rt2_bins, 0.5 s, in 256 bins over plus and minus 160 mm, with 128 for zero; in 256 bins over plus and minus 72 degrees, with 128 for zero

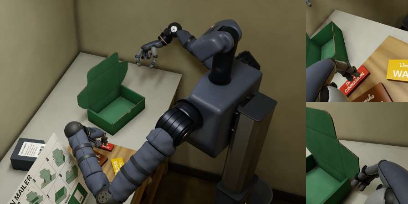R 575 -220 175, -26 59 -77, 91 41 0, 42, tips 15 18 124, 24 75 126, 6 76 126, -10 41 66, -21 40 59. L 421 269 84, 0 0 -100, -13 99 0, 80, tips 15 1 125, 24 -94 126, 6 -94 126, -10 -40 66, -22 -39 59. Base. Camera -499 1075 1486, 45 -58 -68, -76 -64 4

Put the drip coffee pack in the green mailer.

0 128 128 128 128 128 128 142 128 128 128 128 128 128 128 128 128 128 128 128 128 128 128 127 126 86 128 128 129 53 128 126 128 128 129 128 128 129 128 128 128 128 128 128 128 128 128 128
